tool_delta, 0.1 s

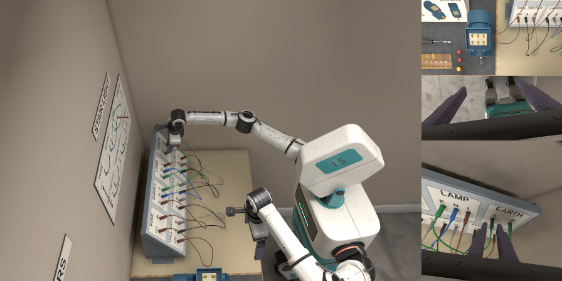R -234 1367 1116, -27 95 14, -13 -18 98, 24. L 121 1198 562, 0 100 0, -17 0 99, 128. Base. Camera 2427, -2 76 65, 100 2 0

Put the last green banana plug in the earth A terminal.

R478499464503503503525 L500500500 B500500500
